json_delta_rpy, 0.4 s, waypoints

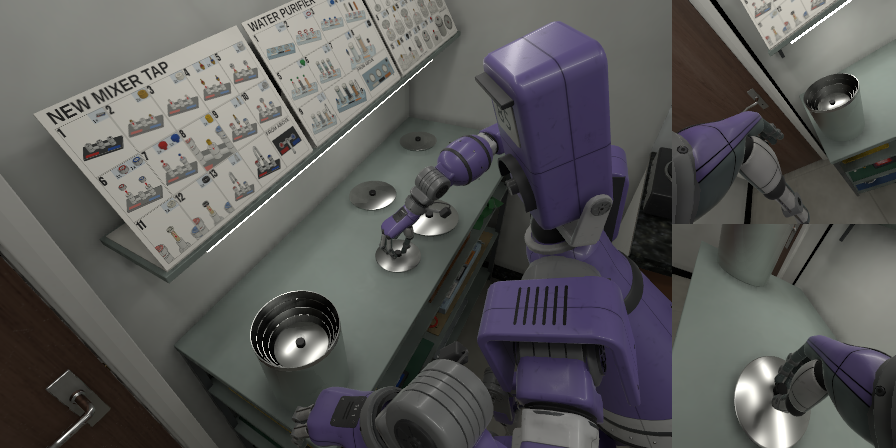R 440 -190 24, 0 0 -100, 77 64 0, 16, tips 15 30 125, 24 60 126, 6 61 126, -10 40 66. L 304 408 301, 0 0 -100, -100 0 0, 96, tips 15 12 123, 21 -106 124, 4 -106 125, -13 -107 122. Base. Camera 180 579 847, 38 -65 -65, -90 -41 -11

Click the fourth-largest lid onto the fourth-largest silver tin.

{"right": {"position": {"x": 0.0, "y": 1.7, "z": 9.8}, "rotation": {"roll": 0.0, "pitch": 0.1, "yaw": 0.0}, "grip": 0.00, "thumb": {"thumb_x": 1.0, "thumb_y": 13.2, "thumb_z": -3.5}, "index": {"index_x": -1.3, "index_y": -5.2, "index_z": -2.3}, "middle": {"middle_x": 0.0, "middle_y": -6.5, "middle_z": -2.5}, "ring": {"ring_x": 0.0, "ring_y": 0.0, "ring_z": -4.9}}, "left": {"position": {"x": 0.3, "y": 0.0, "z": -0.1}}, "base": {"forward": 0.1, "left": -0.3, "turn_left": 0.0}}
